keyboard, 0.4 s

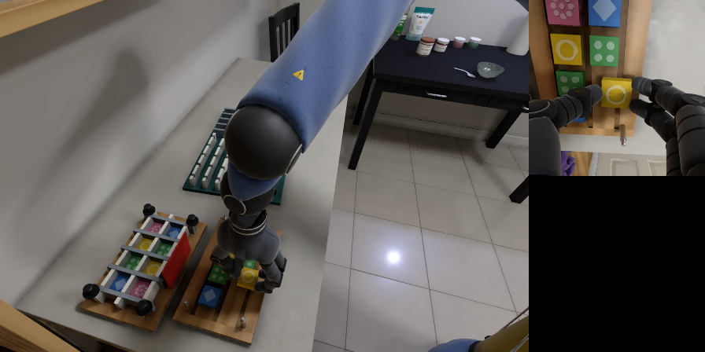R -16 556 275, 0 100 1, 96 0 -27, 34, tips 0 -29 176, 15 27 177, -15 27 178. Base. Camera 623, 2 70 71, 100 -3 0

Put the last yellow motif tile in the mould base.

> f23 x15
